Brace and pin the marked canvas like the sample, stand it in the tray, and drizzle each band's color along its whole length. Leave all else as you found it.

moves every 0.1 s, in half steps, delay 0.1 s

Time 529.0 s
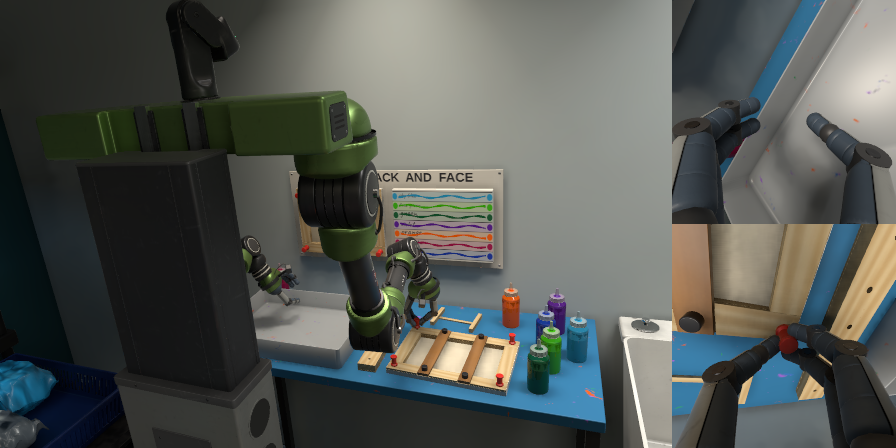C517 R541684590483597519403480513000t500492644i512512647m488501644e505637501 L448674640553564555512558420046t500532645i512469647m488469647e397640540

R502528494506500508500t500519490
R502530494504500508500t500517492i500476489m500492496
R499526496t500516493
hold
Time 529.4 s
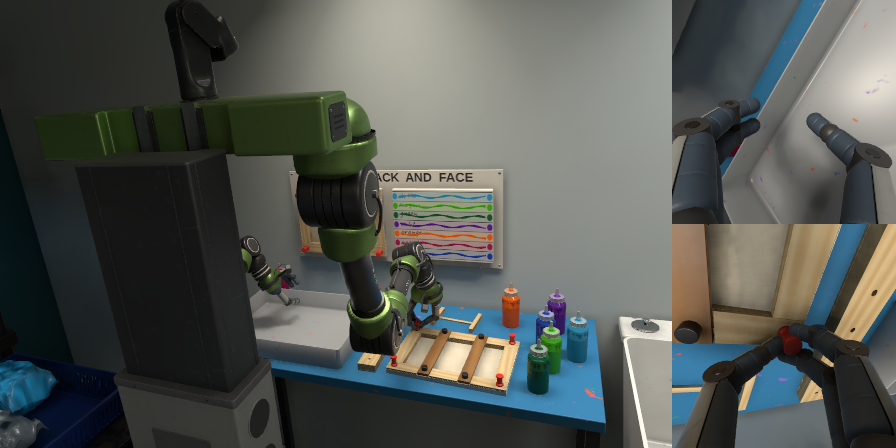C517 R542686590479595522404476513000t500494643i512514647m488499643e505637500 L447674640553564555512559420046t500532645i512469647m488469647e397640540

Rt500517491i500478491
hold
hold
R497512495
R497506497
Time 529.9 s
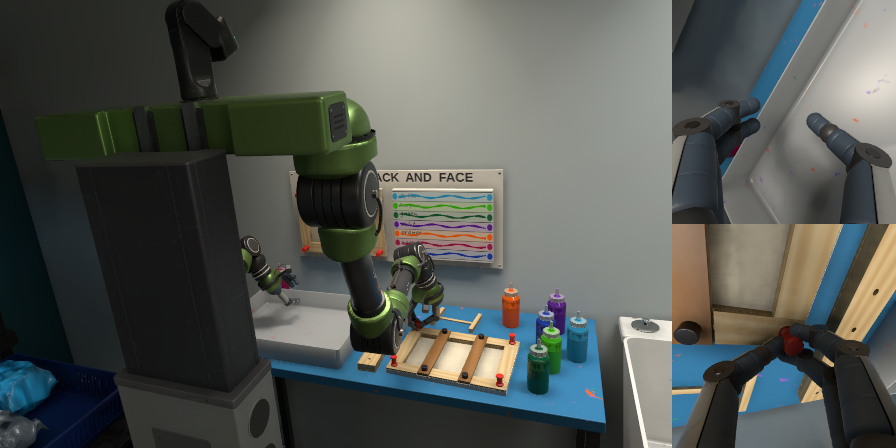C517 R542687590478595521404475513000t500494642i512514647m488500643e505637500 L447674640553564555512559420046t500532645i512469647m488469647e397640540

R499500497
R499496497t500513494i500483494m500494497
R499496497t500505498i500494498m500498499
R500496500t500499500i500501500m500501500
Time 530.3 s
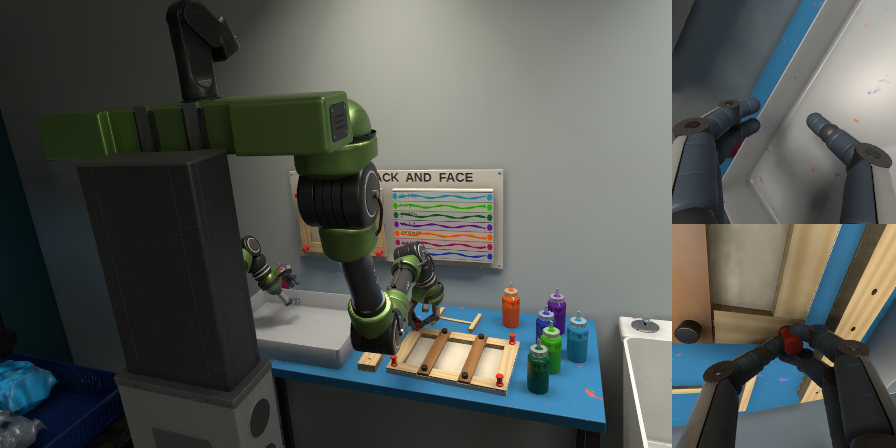C517 R542686590478595521404475513000t500494643i512515648m488500643e505637501 L448674640553564555512558420046t500532645i512469647m488469647e397640540

Rt500498500i500502500m500502500
R499494502t500497500i500503500m500503500
R500482500t500496500i500503499m500504500
R498468499501500498500t500486501i500510498m500518502
